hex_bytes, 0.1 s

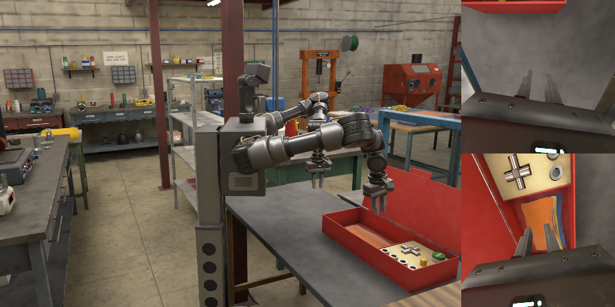R 573 579 1321, 15 99 6, -92 16 -35, 24. L 408 593 1661, 1 100 0, -99 1 -14, 24. Base. Camera 773, -1 25 97, 100 3 0

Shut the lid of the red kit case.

7FA7F57E5813800800C7976E8367FD800800800C79800800800
